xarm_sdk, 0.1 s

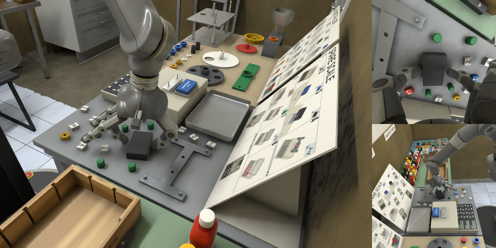R 536 185 21, -9 -4 -100, -89 -44 10, 57, tips 0 -41 164, 30 125 157, 0 39 167, -30 125 157. Camera 847 -178 470, -35 69 -63, 86 50 7
arm.set_servo_cartesian([536.4, 185.3, 20.7, 174.4, 0.0, -64.0])
arm.set_gripper_position(316)
arm.move_thumb(0.0, -40.8, 164.4)
arm.move_index(30.3, 125.0, 156.7)
arm.move_middle(0.0, 39.2, 166.9)
arm.move_ring(-30.3, 125.0, 156.6)

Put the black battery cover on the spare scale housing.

arm.set_servo_cartesian([536.4, 185.5, 16.6, 174.5, 0.0, -64.0])
arm.set_gripper_position(273)
arm.move_thumb(0.0, -36.8, 157.4)
arm.move_index(30.3, 125.1, 156.2)
arm.move_middle(0.0, 34.2, 159.9)
arm.move_ring(-30.3, 125.2, 156.2)
